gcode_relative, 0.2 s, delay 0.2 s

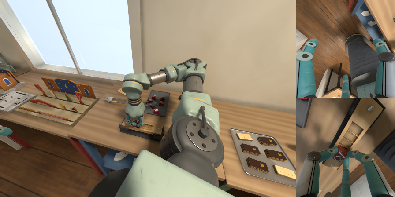R 287 -377 82, -1 1 -100, -25 97 1, 20, tips 0 -30 147, 10 7 146, -9 7 146. L 451 29 318, 0 0 -100, 0 -100 0, 142, tips 0 82 147, 71 -41 147, -71 -41 147. Base. Head -62 39. Camera 65 -78 555, 36 -68 -64, -89 -47 0

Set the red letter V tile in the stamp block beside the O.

T1 G91 G1 X0.6 Y0.0 Z-4.7 A0.0 B0.0 C0.0 S4.7
